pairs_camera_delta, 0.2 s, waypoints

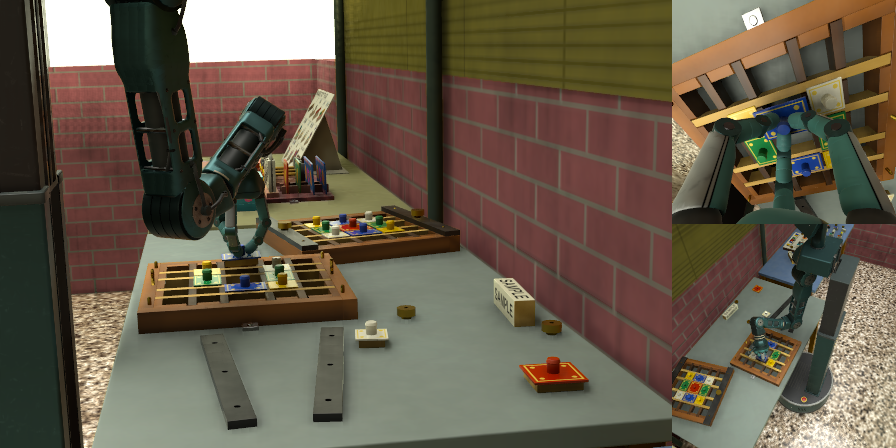R -172 42 1726, 3 98 21, 76 12 -65, 13, tips 0 -15 151, 13 7 151, -13 7 151. Base. Camera 438, -3 -98 -19

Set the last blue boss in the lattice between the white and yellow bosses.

position x=+1 y=+4 z=+0 rotation rx=-0.6 ry=-0.6 rz=+1.7 grip=-13 thumb thumb_x=+0 thumb_y=+6 thumb_z=-3 index index_x=-9 index_y=-5 index_z=-5 middle middle_x=+9 middle_y=-5 middle_z=-5 | base forward=+0 left=+0 turn_left=+0.0
